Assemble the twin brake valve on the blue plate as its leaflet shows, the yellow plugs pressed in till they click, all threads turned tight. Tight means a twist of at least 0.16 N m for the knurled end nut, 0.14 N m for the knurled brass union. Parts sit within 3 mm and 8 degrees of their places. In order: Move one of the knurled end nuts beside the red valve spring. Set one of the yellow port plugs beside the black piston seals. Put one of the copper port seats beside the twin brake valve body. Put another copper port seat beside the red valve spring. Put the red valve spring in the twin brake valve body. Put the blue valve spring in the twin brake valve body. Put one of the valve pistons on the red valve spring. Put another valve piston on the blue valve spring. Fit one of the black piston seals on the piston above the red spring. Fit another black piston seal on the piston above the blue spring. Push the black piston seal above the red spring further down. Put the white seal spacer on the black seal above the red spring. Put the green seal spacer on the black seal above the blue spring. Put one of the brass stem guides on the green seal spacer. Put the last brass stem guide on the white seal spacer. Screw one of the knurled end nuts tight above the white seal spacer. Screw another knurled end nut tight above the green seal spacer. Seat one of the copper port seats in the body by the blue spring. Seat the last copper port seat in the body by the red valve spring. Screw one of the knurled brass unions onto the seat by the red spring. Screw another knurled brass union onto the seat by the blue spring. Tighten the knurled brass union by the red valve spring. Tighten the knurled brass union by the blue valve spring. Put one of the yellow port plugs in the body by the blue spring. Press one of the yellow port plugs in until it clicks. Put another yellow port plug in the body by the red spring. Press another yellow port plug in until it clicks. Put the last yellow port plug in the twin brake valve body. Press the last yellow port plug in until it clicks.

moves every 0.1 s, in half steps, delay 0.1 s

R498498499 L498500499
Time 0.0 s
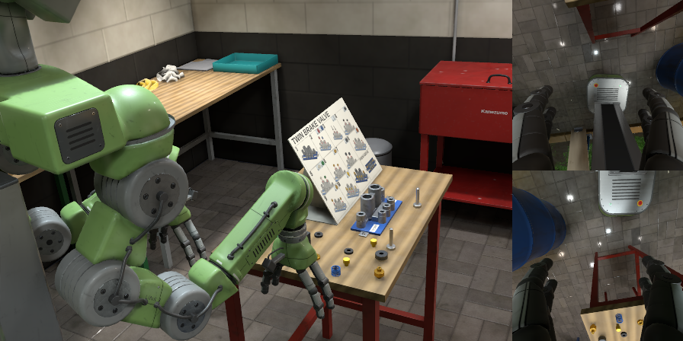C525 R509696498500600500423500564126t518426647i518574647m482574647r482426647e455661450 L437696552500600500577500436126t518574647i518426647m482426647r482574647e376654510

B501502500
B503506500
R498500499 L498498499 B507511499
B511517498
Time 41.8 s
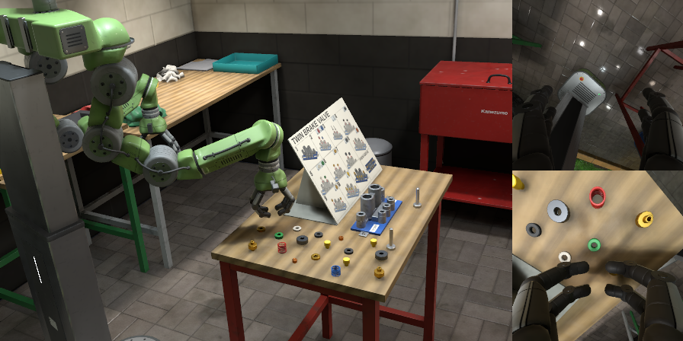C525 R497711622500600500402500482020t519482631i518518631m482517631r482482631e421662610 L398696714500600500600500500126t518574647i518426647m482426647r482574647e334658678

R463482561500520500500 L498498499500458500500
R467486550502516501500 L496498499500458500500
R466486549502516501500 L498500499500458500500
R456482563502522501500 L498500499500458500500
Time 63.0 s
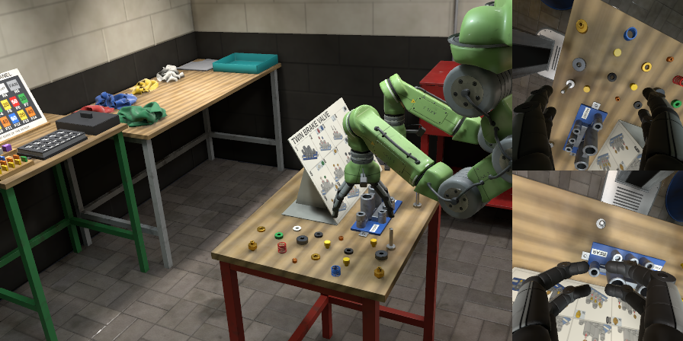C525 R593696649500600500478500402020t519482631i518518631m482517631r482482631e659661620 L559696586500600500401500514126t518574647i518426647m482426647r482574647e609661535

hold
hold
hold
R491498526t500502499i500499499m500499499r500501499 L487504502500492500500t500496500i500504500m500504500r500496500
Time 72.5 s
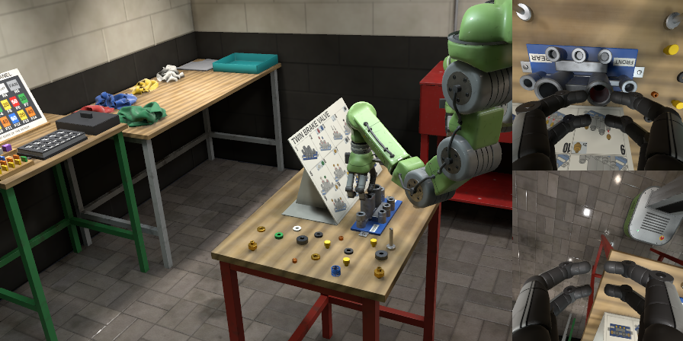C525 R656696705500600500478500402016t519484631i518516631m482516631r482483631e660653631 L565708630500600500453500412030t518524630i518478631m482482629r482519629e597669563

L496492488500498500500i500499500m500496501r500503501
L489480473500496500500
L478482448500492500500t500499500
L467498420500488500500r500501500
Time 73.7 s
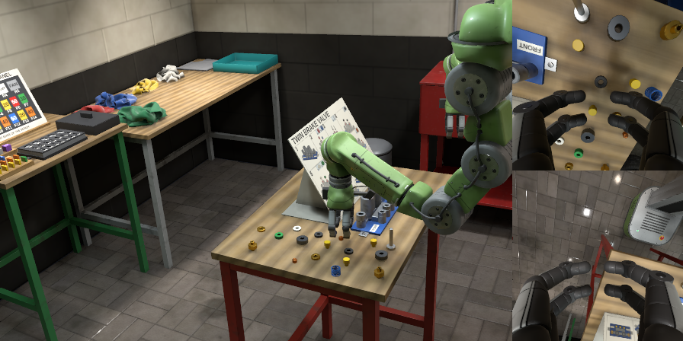C525 R656696705500600500478500402016t519484631i518516631m482516631r482483631e660653631 L543713584501600501476501403031t518523630i518477631m482477631r482523631e601674541

L456524404499486502500
L461522414499486502500
L469520432497490501500
L479516457497494501500
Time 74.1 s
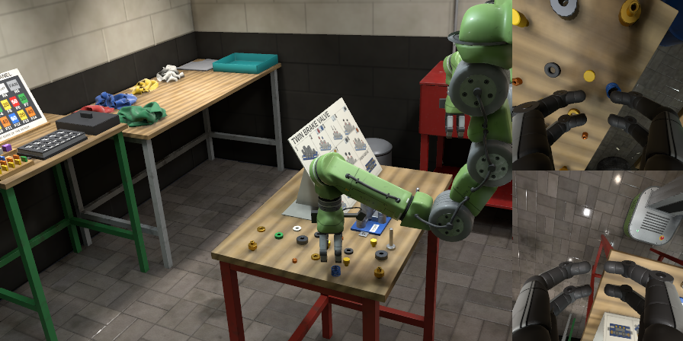C525 R656696705500600500478500402016t519484631i518516631m482516631r482483631e660653631 L534718565500600501487501401031t518523630i518477631m482477631r482523631e603676537

L491512478
L499504491499498502500
Le505474498
L503498499500500500500
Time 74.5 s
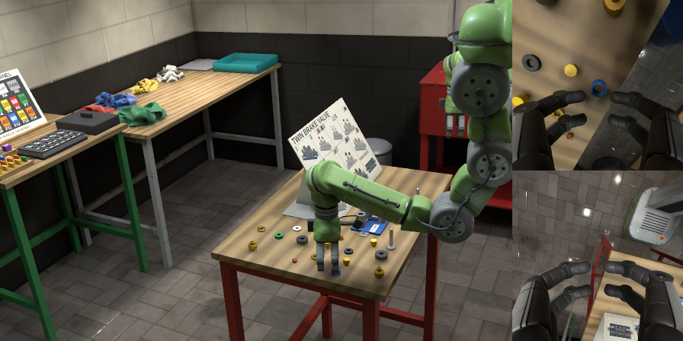C525 R656696705500600500478500402016t519484631i518516631m482516631r482483631e660653631 L532720561500600500489500401031t518523630i518477631m482477631r482523631e603677536

hold
hold
L501510498
L501520496t500497500i500503500m500503500r500497500
L503520497t500495500i500505500m500505500r500495500
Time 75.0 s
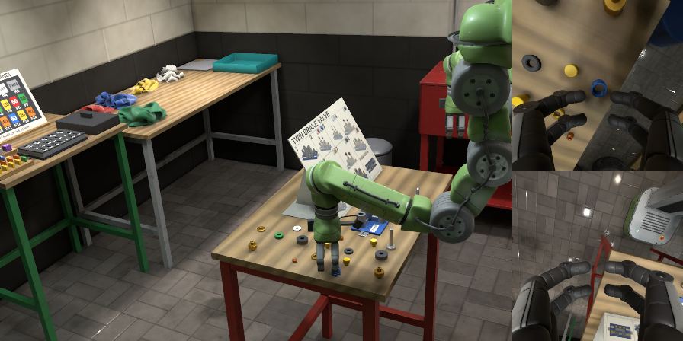C525 R656696705500600500478500402016t519484631i518516631m482516631r482483631e660653631 L532721561500600500489500401031t518523630i518477631m482477631r482523631e603677536

L503514499i500505500m500505500r500495500
L501506498t500497500i500505500m500505500r500495500
Lt500498500i500505500m500505500r500495500
Lt500502500i500501500m500501500r500499500
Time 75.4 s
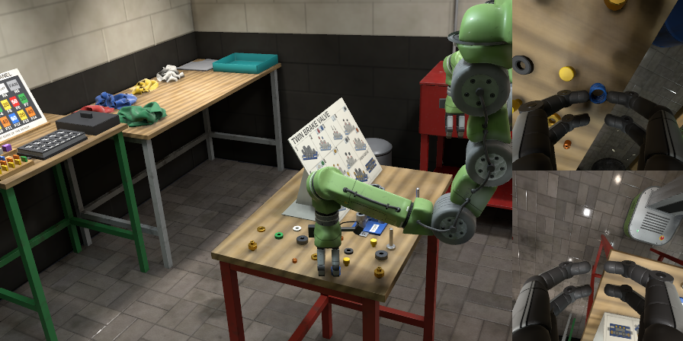C525 R656696705500600500478500402016t519484631i518516631m482516631r482483631e660653631 L532724561500600500489500401021t518518630i518482631m482483631r482518631e604677536

Lt500500499i500504498m500502498r500498498
L503496499t500498499i500505497m500503498r500497498
L504474501t500496499i500506497m500505498r500495498
L506448508t500496499i500505498
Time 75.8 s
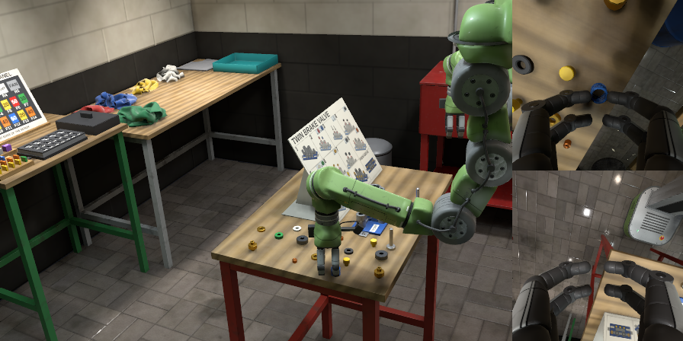C525 R656696705500600500478500402016t519484631i518516631m482516631r482483631e660653631 L532724560500600500489500401018t518519630i518485630m482486629r482514629e604677536

L516428531500504500500t500495498i500507498m500504499r500496499
L529424555500508500500m500504499r500496499
L540442580500512500500t500494497i500508497
L547466595501514498500t500495498i500507497m500501500r500499500
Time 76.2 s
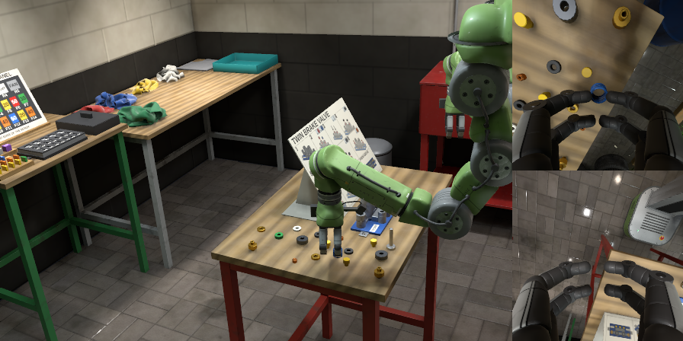C525 R656696705500600500478500402016t519484631i518516631m482516631r482483631e660653631 L536710567499600500486500401018t518518631i518485631m482491628r482509628e602674537

L549480600501514498500
L549484602501514498500
L550486603501514498500
L550486603503514499500
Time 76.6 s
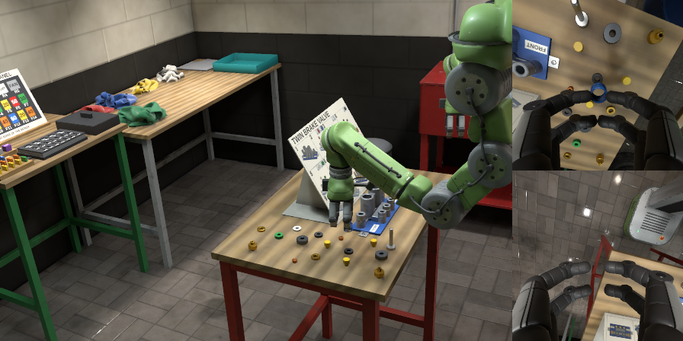C525 R656696705500600500478500402016t519484631i518516631m482516631r482483631e660653631 L546705588500600499476499403017t518518631i518485631m482492628r482508628e601670542

L550484603503514499500
L551484601503514499500
L551484601502514501500
L549486602502514501500
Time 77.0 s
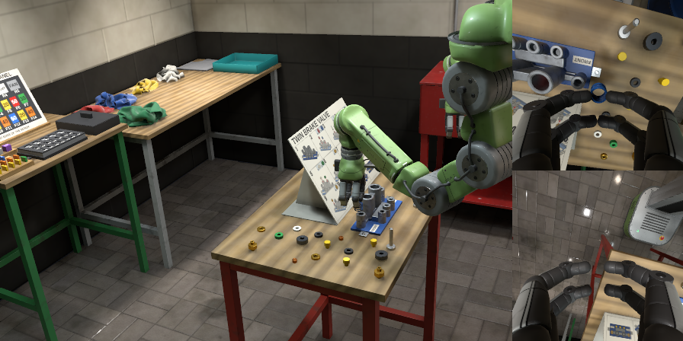C525 R656696705500600500478500402016t519484631i518516631m482516631r482483631e660653631 L557702611500600499466499406017t518518631i518485631m482492628r482508628e598667552

L549484602503514499500m500499501r500501501
L549486600503514499500t500496498
L546492593503514499500i500506497
L538500577503512499500
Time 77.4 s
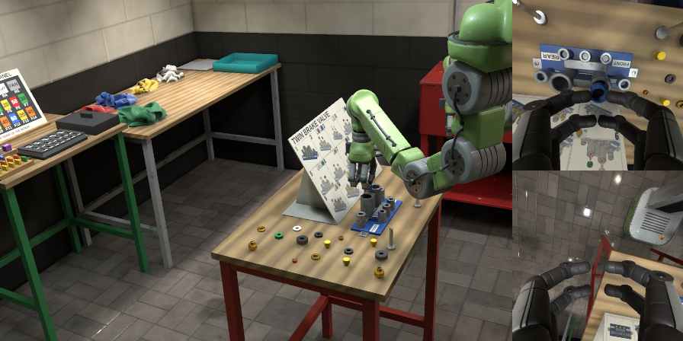C525 R656696705500600500478500402016t519484631i518516631m482516631r482483631e660653631 L567699633500600499456499410017t518518631i518485631m482492628r482509628e597664567

L525510549m500499500r500501500
L513516524t500497498i500505497
L504512508502502501500m500499500r500501500
Lt500496498i500506497
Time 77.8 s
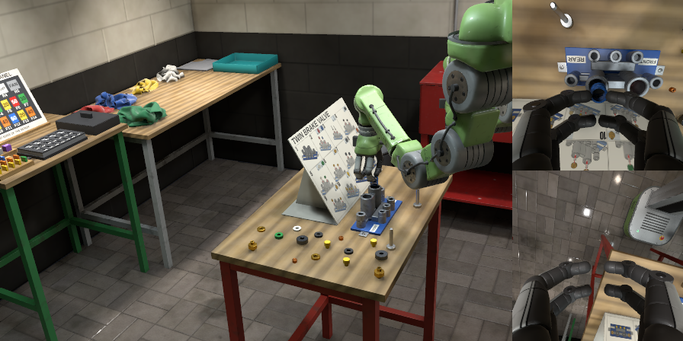C525 R656696706500600500478500402016t519484631i518516631m482516631r482483631e660653631 L573701645500600499451500413017t518518631i518485631m482491629r482509629e597663576

Lm500501500r500499500
L501498496
hold
hold
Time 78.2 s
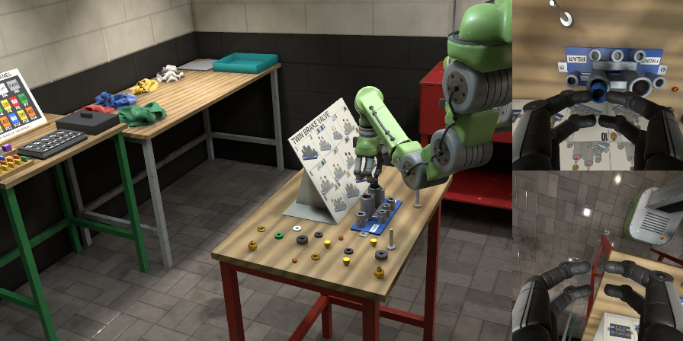C525 R656696705500600500478500402016t519484631i518516631m482516631r482483631e660653631 L573702645500600500451500413017t518518631i518485631m482491629r482509629e597663576

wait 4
L499500496m500499500r500501500
hold
L501498496
hold
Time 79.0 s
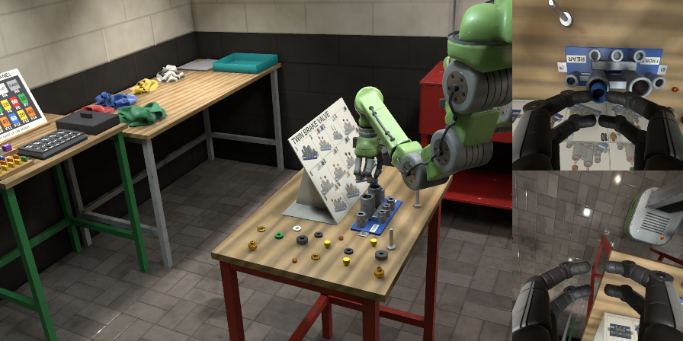C525 R656696705500600500478500402016t519484631i518516631m482516631r482483631e660653631 L573702645500600500451500413017t518518631i518485631m482491629r482509629e597664576

Lm500501499r500499499
L501506498
L501520496
L503526497
L501524496
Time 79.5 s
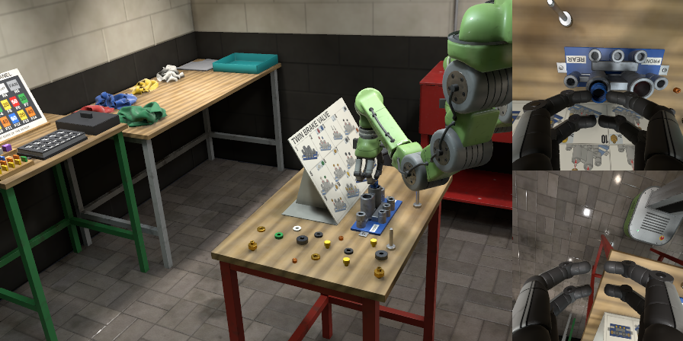C525 R656696705500600500478500402016t519484631i518516631m482516631r482483631e660653631 L574704645500600500451500413017t518518631i518485631m482491628r482509628e597664575

L501516498500498500500t500498499i500503499
L499506497500496500500t500500499i500501500
L501500496500496500500t500501500i500499500m500499500r500501500
L501498496t500502500i500498500m500498500r500502500
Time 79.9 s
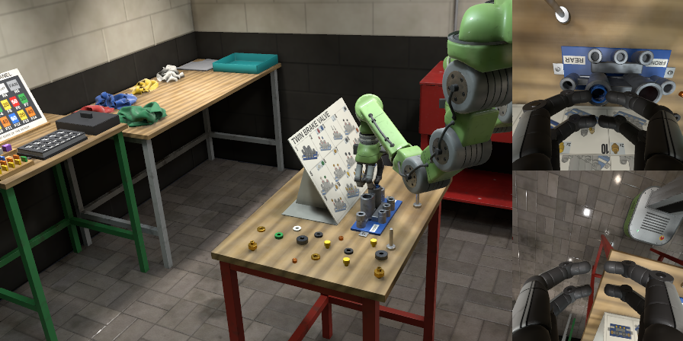C525 R656696705500600500478500402016t519484631i518516631m482516631r482483631e660653631 L574707645500600500452500412017t518518631i518485631m482491628r482509628e598666575

Lt500503500i500497500m500497500r500503500
Lt500503500i500496500m500496500r500504500
Lt500504500i500495500m500490502r500510502
Lt500502500
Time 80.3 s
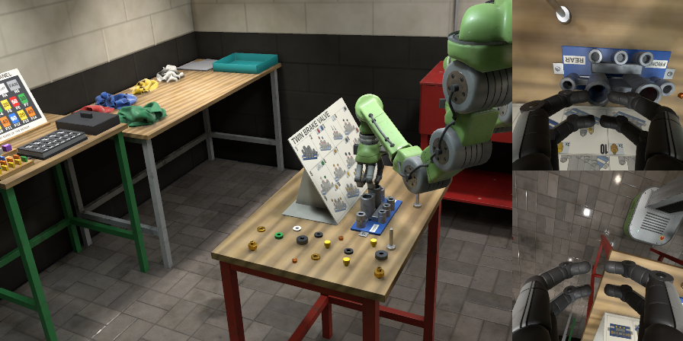C525 R656696705500600500478500402016t519484631i518516631m482516631r482483631e660653631 L574707645500600499453499412023t518521631i518482631m482489628r482511628e598666575

Lm500493502r500507502
Lt500499500m500496501r500504501
L501490485t500492500i500505500m500504501r500496501
L501478466t500493500m500504501r500496501
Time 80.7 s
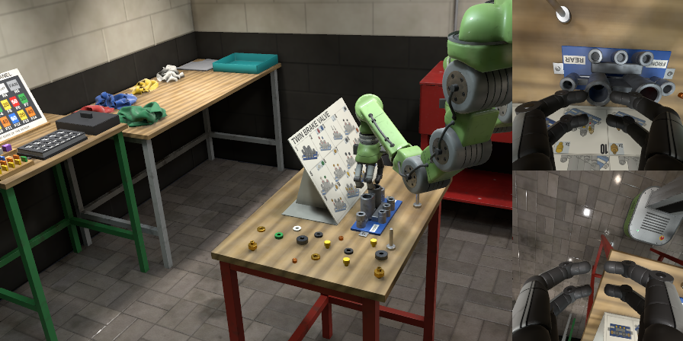C525 R656696705500600500478500402016t519484631i518516631m482516631r482483631e660653631 L574707645500600499453499412029t518523631i518478631m482480630r482520630e598666575

L501476437i500505500m500505500r500495500
L502488405t500499499i500503499m500502499r500498499
L503500384501500498500t500501500i500502500m500501500r500499500
L503508378500502500500t500501500i500503499m500502499r500498499
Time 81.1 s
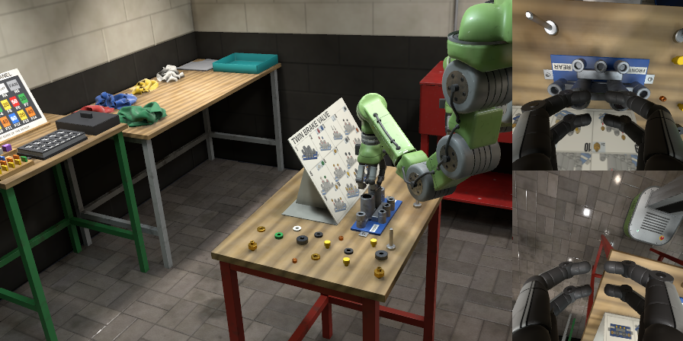C525 R656696706500600500478500402016t519484631i518516631m482516631r482483631e660653631 L574704633500600500453500412016t518516630i518484631m482484630r482516630e600668565

L503510378t500498499i500506498m500506498r500494498
L505512379t500499500i500501500m500501500r500499500
L505512385498502499500i500498501m500498501r500502501
L503514395
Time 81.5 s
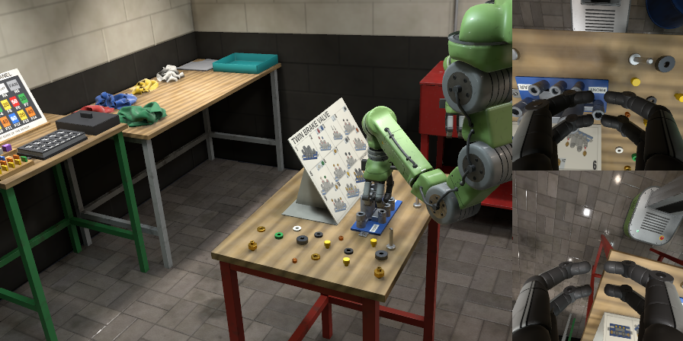C525 R656696705500600500478500402016t519484631i518516631m482516631r482483631e660653631 L574705607500600501452501412012t518515630i518488630m482488629r482512629e607672543

L502514416
L500514445
L502512471
L500506487
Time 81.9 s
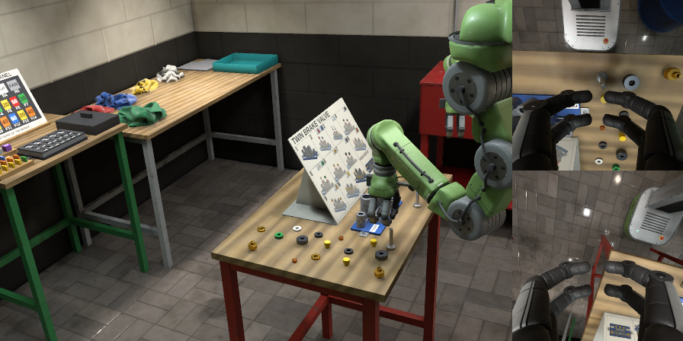C525 R656696705500600500478500402016t519484631i518516631m482516631r482483631e660653631 L574708589500600501451501413015t518515630i518485631m482485630r482515630e614673529

Le506456489
hold
hold
Le505458491
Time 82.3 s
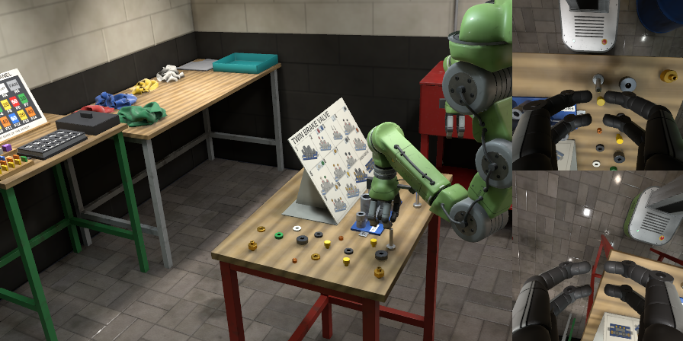C525 R656696705500600500478500402016t519484631i518516631m482516631r482483631e660653631 L574709588500600500451500413015t518515630i518485631m482485630r482515630e615673528

Le505458491
hold
hold
hold
Le505458491
L500500500
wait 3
L503510499
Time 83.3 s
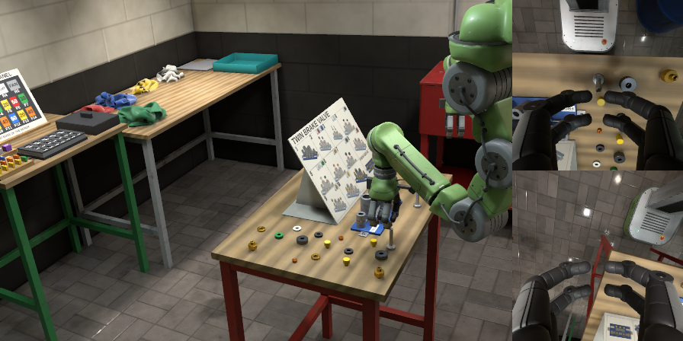C525 R656696705500600500478500402016t519484631i518516631m482516631r482483631e660653631 L574709588500600500451500413015t518515630i518485631m482485630r482515630e615673528

L503520497t500497500i500503500m500503500r500497500
L501520496t500495500i500505500m500505500r500495500
L501514498t500495500i500505500e503500497
Lt500496500i500505500m500505500r500495500e501496498
